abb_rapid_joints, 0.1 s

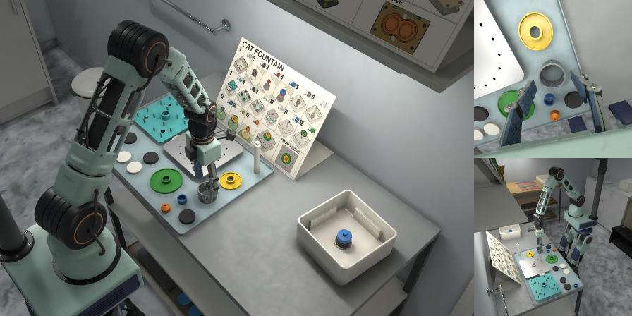R joints -11 38 5 115 -6 27 27, 454 109 77, 0 0 -100, -13 -99 0, 72. Torso joints 415. Base. Camera -137 -694 1205, 46 52 -72, 74 -67 -1
MoveAbsJ [-10.6,38.1,4.6,114.9,-6.2,27.3,27.4], vmax, fine, tool0;
g_MoveTo 71.7;
Set_torso [415.5];
Set_base [0.0,0.0,0.0];

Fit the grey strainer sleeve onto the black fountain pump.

MoveAbsJ [-11.0,41.0,4.1,114.5,-6.4,24.7,27.5], vmax, fine, tool0;
Set_base [0.0,0.1,0.0];
